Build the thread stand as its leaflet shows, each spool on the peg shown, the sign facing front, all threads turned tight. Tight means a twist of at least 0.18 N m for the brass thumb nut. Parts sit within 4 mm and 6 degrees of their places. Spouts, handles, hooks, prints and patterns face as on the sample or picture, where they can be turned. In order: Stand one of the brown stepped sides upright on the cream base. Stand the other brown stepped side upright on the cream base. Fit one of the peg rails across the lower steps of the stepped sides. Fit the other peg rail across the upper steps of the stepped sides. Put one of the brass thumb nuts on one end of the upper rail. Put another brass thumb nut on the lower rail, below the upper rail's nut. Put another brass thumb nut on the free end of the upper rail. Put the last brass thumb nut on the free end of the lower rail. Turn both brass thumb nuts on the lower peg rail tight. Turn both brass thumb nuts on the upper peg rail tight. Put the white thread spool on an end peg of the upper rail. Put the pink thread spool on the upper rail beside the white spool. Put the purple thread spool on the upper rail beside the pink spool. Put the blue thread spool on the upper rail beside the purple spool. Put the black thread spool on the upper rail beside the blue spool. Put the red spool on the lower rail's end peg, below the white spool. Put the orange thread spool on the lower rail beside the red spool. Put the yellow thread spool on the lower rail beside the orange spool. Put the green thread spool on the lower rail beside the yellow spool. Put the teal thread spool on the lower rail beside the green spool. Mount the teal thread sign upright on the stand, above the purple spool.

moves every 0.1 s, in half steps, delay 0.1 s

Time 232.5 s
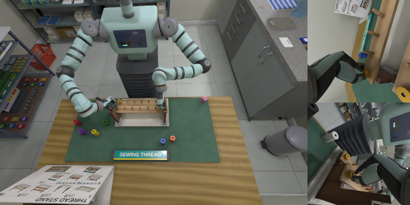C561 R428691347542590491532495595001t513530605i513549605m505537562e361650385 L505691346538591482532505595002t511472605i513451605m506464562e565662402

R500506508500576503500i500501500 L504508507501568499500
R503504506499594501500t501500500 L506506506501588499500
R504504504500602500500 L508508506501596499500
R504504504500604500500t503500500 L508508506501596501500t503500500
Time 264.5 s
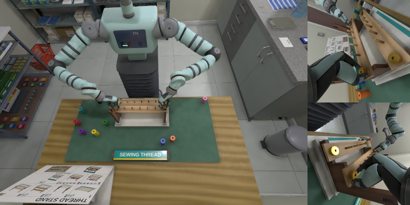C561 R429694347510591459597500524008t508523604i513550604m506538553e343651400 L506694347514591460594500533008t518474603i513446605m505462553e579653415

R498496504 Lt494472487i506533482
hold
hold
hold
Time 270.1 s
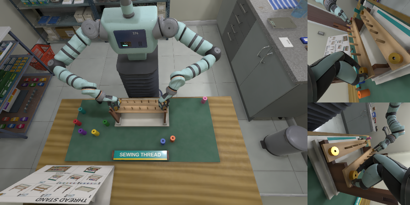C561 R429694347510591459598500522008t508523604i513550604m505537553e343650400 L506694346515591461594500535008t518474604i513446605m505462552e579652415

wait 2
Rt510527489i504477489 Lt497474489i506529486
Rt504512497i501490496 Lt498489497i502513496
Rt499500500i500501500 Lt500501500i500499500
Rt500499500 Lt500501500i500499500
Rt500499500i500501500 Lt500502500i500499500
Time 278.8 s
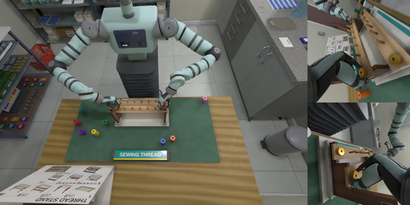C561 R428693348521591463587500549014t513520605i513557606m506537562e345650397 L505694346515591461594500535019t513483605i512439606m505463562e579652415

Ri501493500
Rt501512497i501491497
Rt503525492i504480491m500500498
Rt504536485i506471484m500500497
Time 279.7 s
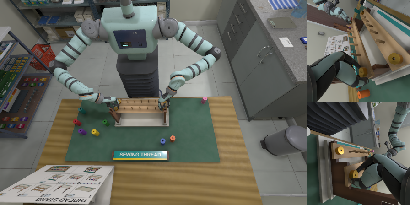C561 R429694347521591463587500549009t512523604i513552605m506537558e345651397 L505694346515591461594500535019t513483605i512439606m505463562e579652415

hold
Rm500500498
Rm500500498
hold
hold
Rm500501499
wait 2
R498496507500518500500
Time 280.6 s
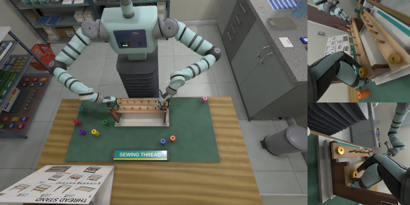C561 R429694347521591463587500549009t512523604i513552605m506538553e345651397 L505694346515591461594500535019t513483605i512439606m505463562e579652415

R500496508500536500500
R500496508499538501500
R501496510499534501500t508532485
R500496508500522500500
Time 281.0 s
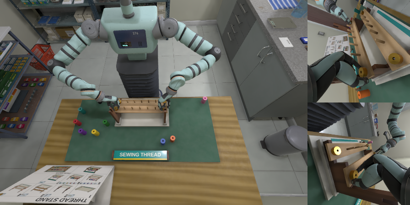C561 R429694348511590459596501527008t508524604i513551605m506538553e343649399 L505694346514591461594500535019t513483605i512439606m505463562e579652415

Rt511533485i506471484
hold
R498496507
R498496507500504500500
R500496508500516500500t513533485i506472485 Li501500500
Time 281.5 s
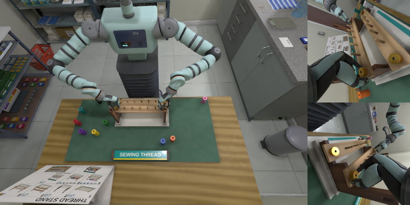C561 R429694348509591458598500521008t508523604i513551605m506538553e343649400 L505694346514591461594500535019t513483605i512439606m505463562e579652415

R501496510500526500500
R501496510500520500500
hold
Li500499500
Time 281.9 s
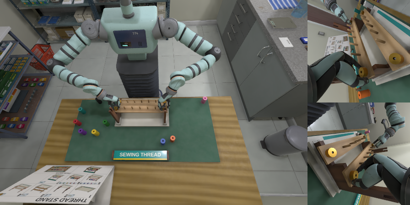C561 R429694348504591458600500509008t508523604i513551605m506538553e342649400 L505694346514591461594500535019t513483605i513439605m505463562e579652415

Rt514533484
R498496510500504500500
R501498510501518501500
R503498511501530501500t515533484 Li500498500
R503496511500522500500
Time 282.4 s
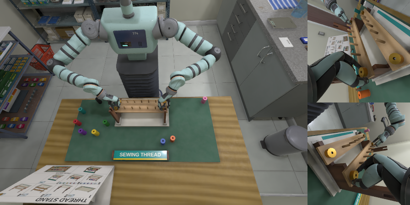C561 R429694347501591458600500503008t508523604i513551605m506538553e342649400 L505694346514591461594500535019t513483605i513439605m505463562e579652415

hold
Rt518533484i506474486
hold
R498496504500500500500
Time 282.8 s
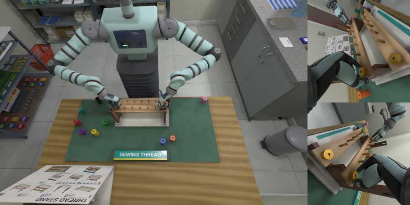C561 R429693348497591458600500494007t506524603i513550604m506538553e343650400 L505694346514591461594500535020t513483605i513439605m505463562e579652415

hold
Rt508530486i506472484
hold
Rt507526489i505476487
Rt505511497i502489496
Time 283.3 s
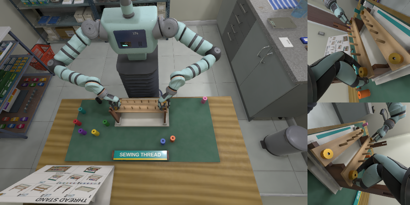C561 R429693347497591458600500495005t506526603i513549604m506538553e343650400 L505694346514591461594500535020t513483605i513439605m505463562e579652415

Rt503499500i500501500
Rt503499500i500501500
Rt503499500i500502500
R500496506t503499500i500501500 Li500501500
Rt504496500i500504500
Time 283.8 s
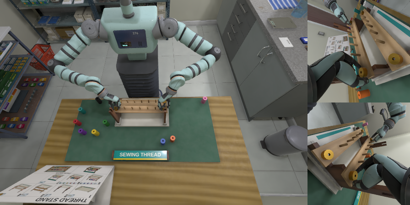C561 R429693348497591458600500494011t505522603i513553605m506538553e343650400 L505694347515591461594500535020t513483605i513438605m505463562e579652415

Rt507494501i500508500m500499504
Rt508495501m500500505
Rt507497501m499500505
Rt502500501m499500505
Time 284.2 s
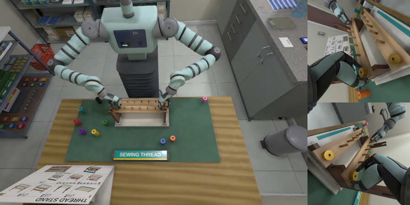C561 R429693348497591458600501494019t511517604i513559605m506537556e343650400 L505694347515591461594500535020t513483605i513439605m505463562e579652415

Rt500501500m500499504
Rt499502500m500499503
Rm500500502
hold
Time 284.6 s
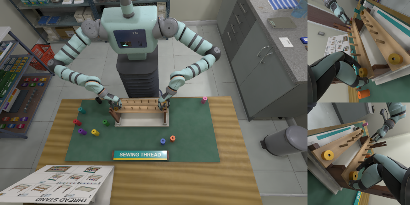C561 R429693348497591458600500494019t513517604i513561605m505537562e343650400 L505694347515591461594500535020t513483605i513439605m505463562e579652415

Rt500497500i500503501
R498490513501504499500t500492500i500509501 L499482501
R495480527506508497500t500490500i500510500 L500462503
R488482545513514496500 L501440504500498500500
R483490560520522495500 L504424504501494501500
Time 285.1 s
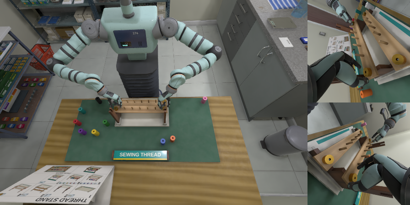C561 R428691352497592461599499490031t513510604i513570605m505537562e342649401 L506688347515591461594500535020t513483605i513439605m505463562e579650414

R474502569526528492500 L518416507504482507500
R463510574530532491500 L534416512507468510500
R450518567530532491500 L543434517510456513500
R441524554528530492500 L548458518510450516500
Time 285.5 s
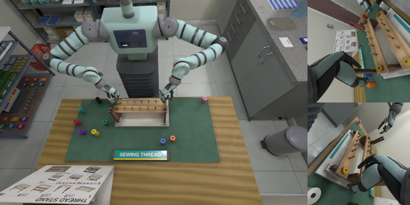C561 R422693367496598481595498468034t513507604i513572605m505537562e335646409 L511671349516593467586504551020t513483605i513439605m505463562e583637416

R441528540524524493500 L551474518512450516500
R450528529520520495500 L552478517512450516500
R467526518513514496500 L552480517512448516500
R484524510 L553482518512448516500
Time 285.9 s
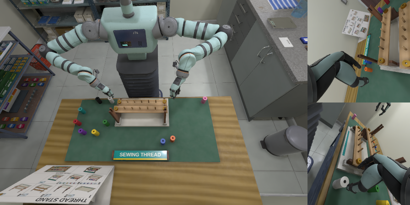C561 R410699376499600498587500451034t513507604i513572605m505537562e327642421 L522666353514597482559507581020t513483605i513439605m505463562e587627424

R493514504503502500500 L553482518510450516500
L552482520510450516500
L548482518511454514500
L542484515511460512500
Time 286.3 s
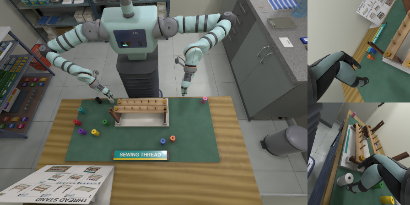C561 R409702377500600500586500449034t513507604i513572605m505537562e326642423 L533662357506600494523505597020t513483605i513439605m505463562e588615434

L534486512508468509500
L522490509504478507500
L511494506503488503500
hold
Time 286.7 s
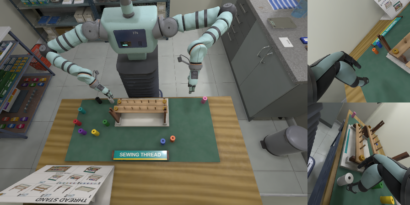C561 R409702376500600500586500449034t513507604i513572605m505537562e326642423 L540660359500600500502500600020t513483605i513439605m505463562e587608440

hold
R500518500t500503500i500497500
R500538500t500508500i500492500
R500542500t500513500i500487500
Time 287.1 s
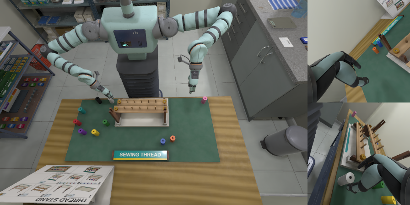C561 R409705376500600500586500449033t513508604i513570605m505537562e327644423 L540660359500600500501500600020t513483605i513439605m505463562e587608440

R500534500497500500500t500512500i500488500
R500522503t500510500i500490500
R500510503t500501500i500498500
R501502501t501506498i501493498m500500498
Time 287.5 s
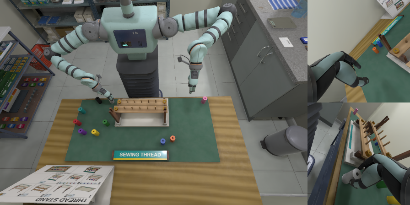C561 R409712376500600499586500449015t513520605i513558605m505537562e328649424 L540660359500600500501500600020t513483605i513439605m505463562e587608440

R499500501t501513496i502486496m500500497
R499500501t502517495i502484495
Rm500500497
Rt501517495i502483495
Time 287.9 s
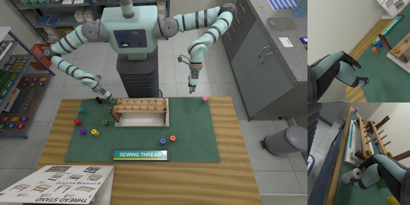C561 R409713376500600499586500449013t513521604i514556605m505537559e328650424 L540660359500600500501500600020t513483605i513439605m505463562e587608440

Rm500500497
R500494503
R500478503
R501456501m500500498
R511434497500506500500
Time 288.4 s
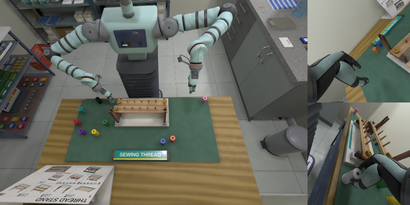C561 R409711376500600499586500449013t513521604i514556605m505537556e328649424 L540660359500600500501500600020t513483605i513439605m505463562e587608440

R524418493500512500500
R543416487501518499500t502517495m500500498
R558420480501526499500
R573428478500532500500
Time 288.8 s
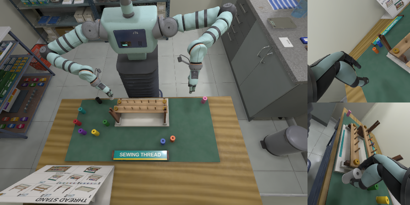C561 R414695374500600499582500442013t513521604i514556605m505537555e329643418 L540660359500600500501500600020t513483605i513439605m505463562e587608440

R581438472500536500500
R588448471499540499500
R591456471499542499500
R593462470500544500500
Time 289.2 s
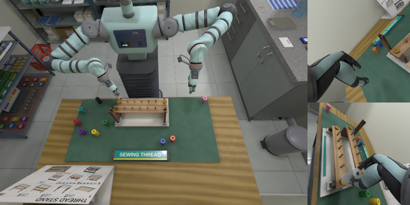C561 R432681368500600500563500423013t513521604i514556605m505537553e343644397 L540660359500600500501500600020t513483605i513439605m505463562e587608440

R593468470500544500500
R594472468499544499500 L500496503
R594476468499546499500
R594482468499546499500e630464462
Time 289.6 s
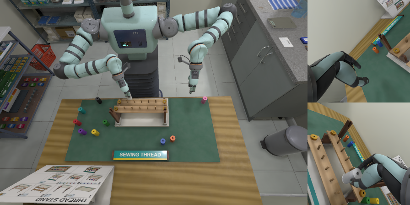C561 R453675360499600500535500406013t513521604i514556605m505537553e370638378 L540660359500600500501500600020t513483605i513439605m505463562e587608440

R597486468499544499500e631470478
R596490467499544499500e630470492
R591492468499544499500e626472504
R580496474499540499500e613482514
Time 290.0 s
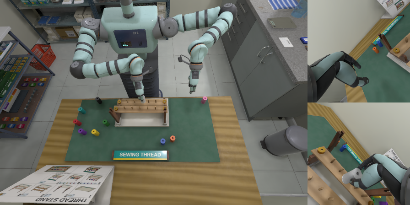C561 R475672352499600500501500400013t513521604i514556605m505537553e400630372 L540660359500600500501500600020t513483605i513439605m505463562e587608440

R564500477500534497500
R543506484499524496500
R521512491497512497500
R507508496499506499500
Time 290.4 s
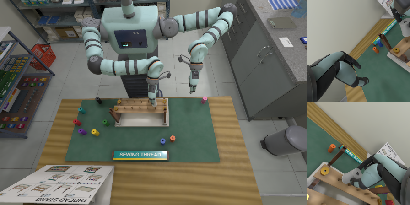C561 R490672347499600500476499403013t513521604i514556605m505537553e421626376 L541660359500600500501500600020t513483605i513439605m505463562e587608440

hold
hold
hold
Rt503517495m500501499
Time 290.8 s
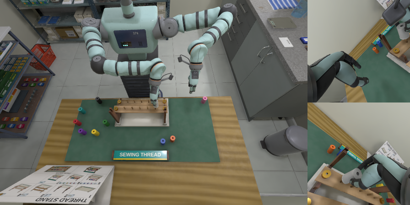C561 R492674346499600499473499404013t513521604i514556605m505537553e423627377 L540660359500600500501500600020t513483605i513439605m505463562e587608440

hold
hold
hold
hold
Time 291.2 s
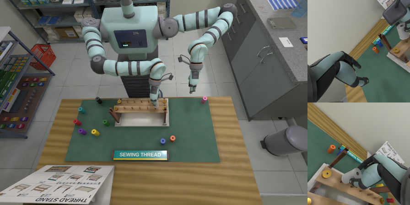C561 R492674346499600499473499404013t514521604i514556605m505538552e423627377 L540660359500600500501500600020t513483605i513439605m505463562e587608440

R494498503
R490500501
R489502503
R491504503
R494506503
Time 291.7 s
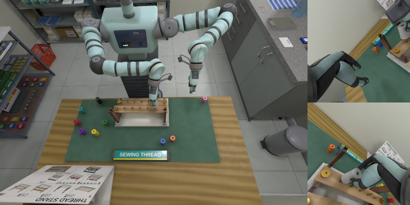C561 R490674346500600499473499404013t514521604i514556605m505538552e422628376 L540660359500600500501500600020t513483605i513439605m505463562e587608440

R497506503
R499506501
R499506501
R497506503
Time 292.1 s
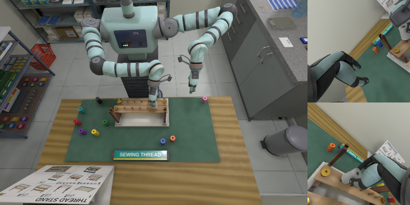C561 R490676346499600499473499404013t514521604i514556605m505538552e421629376 L540660359500600500501500600020t513483605i513439605m505463562e587608440

R497508503
R497508503
R497506503
R497506503
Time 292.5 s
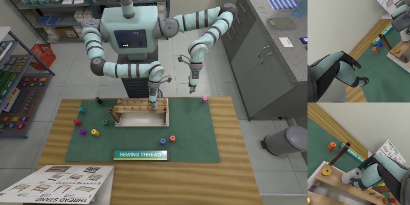C561 R490679346499600499473499404013t514521604i514556605m505538552e421630376 L540660359500600500501500600020t513483605i513439605m505463562e587608440

R497508503
R499508501
R500508503
R498506504
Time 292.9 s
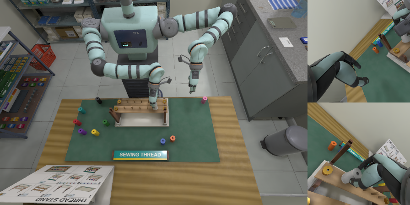C561 R490681346499600499473499404013t514521604i514556605m505538552e422632376 L540660359500600500501500600020t513483605i513439605m505463562e587608440

R497506503
R497508503
R497508503
R497506503
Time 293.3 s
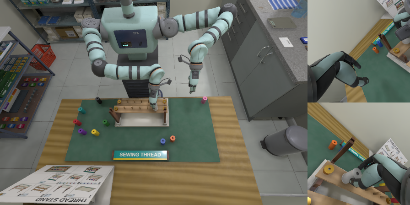C561 R490684346499600499473499404013t514521604i514556605m505538552e422633377 L540660359500600500501500600020t513483605i513439605m505463562e587608440

hold
hold
Rt501513497i501486496
R499498501501502499500t500505499i500495499
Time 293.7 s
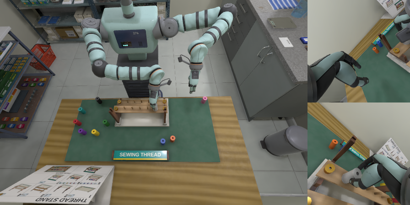C561 R490685347499600499473499404013t514521604i514556605m505538552e422634377 L540660359500600500501500600020t513483605i513439605m505463562e587608440

R499496501t500499500i500501500
R497496503500498500500t500499500
Rt500498500i500502500
R497496503t500498500i500502500
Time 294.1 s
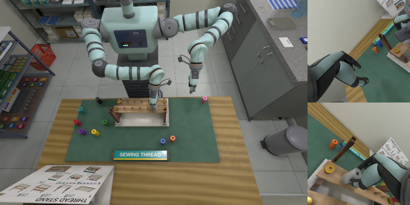C561 R490685346500600500473500404016t514519604i514558605m505538552e422634377 L540660359500600500501500600020t513483605i513439605m505463562e587608440

Rt500495500i500505500m500500501
Rt500495500i500506500m500499505
Rt499496500m500498506
R497494503i499503500m500499506 L500498503t500502500i500498500
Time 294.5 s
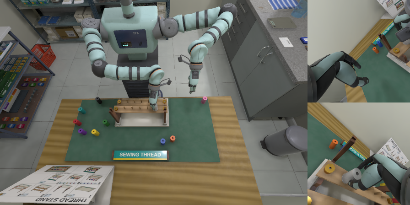C561 R490685346500600500474500404022t514516604i514562605m505538554e422634377 L540660359500600500501500600020t513483605i513439605m505463562e587608440

R496480501m500500505 L510500507t500508500i500492500
R491460503t499499500m500500504 L522504512t500510500i500490500
R473444504500498500500 L536524518
R449436504500496500500 L549546522
